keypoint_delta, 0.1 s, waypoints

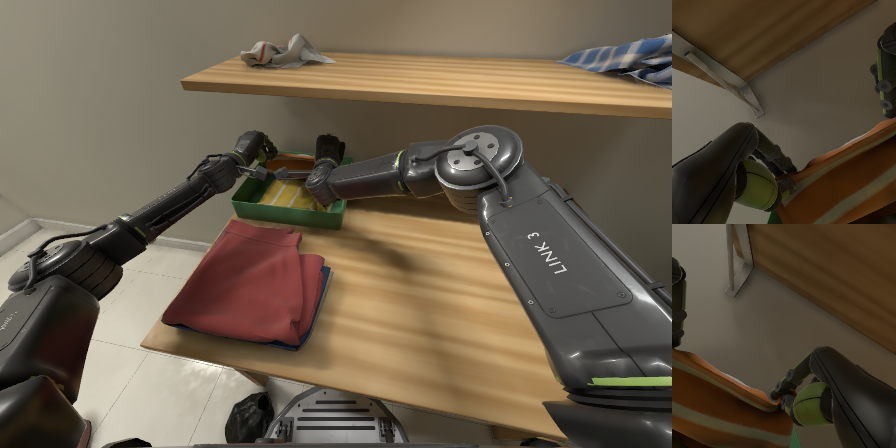R -35 344 620, -3 65 76, 11 -75 65, 0, tips 8 50 121, 23 50 126, 5 69 124, -12 54 122, -28 57 110. L -198 348 648, 29 65 71, -10 75 -65, 1, tips 14 -36 124, 22 -51 126, 4 -52 125, -13 -48 122, -28 -49 109. Base. Head 0 46. Camera 477, 0 72 69, 100 0 0

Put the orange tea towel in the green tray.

R501502498500505495500506495t510518490i496482491m500499499r500500500l500501500 L501502494500503496499510491t504471487i497518491m501506496r500501500l500500500 B500501500
